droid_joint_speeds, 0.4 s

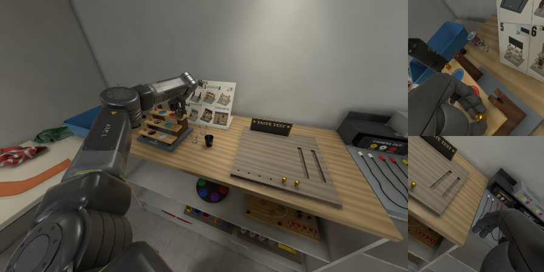R joints 125 82 -96 127 88 -72 32, 400 -300 233, 9 2 -100, 96 26 9, 72, tips 15 3 125, 24 90 126, 6 90 125, -10 40 66, -21 39 59. L joints 112 52 -116 54 67 -86 88, 559 598 152, 1 3 -100, -7 -100 -3, 6, tips 15 -35 124, 24 -57 125, 6 -56 126, -10 -43 56, -22 -41 51. Torso joints 286. Base. Head 37 34. Camera 85 54 512, 63 50 -59, 60 -80 -3

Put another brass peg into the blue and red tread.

[0.00, 0.00, 0.00, 0.00, 0.00, 0.00, 0.00, 0.25, 0.000, 0.000, 0.000, 0.000, 0.000, 0.000, 0.000, 0.000, 0.000, 0.000, 0.000, 0.000, 0.000, 0.000, 0.000, 0.00, 0.00, 0.00, 0.00, 0.00, 0.00, 0.00, 0.90, -0.001, 0.033, 0.010, 0.002, -0.018, 0.005, 0.001, -0.020, 0.007, 0.000, 0.000, 0.000, 0.000, 0.000, 0.000, 0.000, 0.000, 0.000, 0.000, 0.00, 0.00]
